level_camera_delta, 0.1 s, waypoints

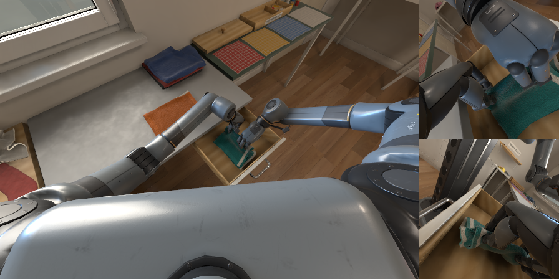R 174 634 269, -17 98 -13, -77 -22 -60, 3, tips 14 29 124, 23 46 123, 6 52 127, -13 48 121. L 120 632 365, -14 99 -10, -78 -17 -60, 4, tips 15 -28 124, 24 -49 124, 6 -50 125, -13 -48 121. Base. Head -5 64. Camera 1355, 0 90 44, 100 0 0

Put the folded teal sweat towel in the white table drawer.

R504503502498500502497t506529489i499487494m500488494r499501500 L504503503500500499497t505470489i499516492m500510495r500500500 B500500500 E502499
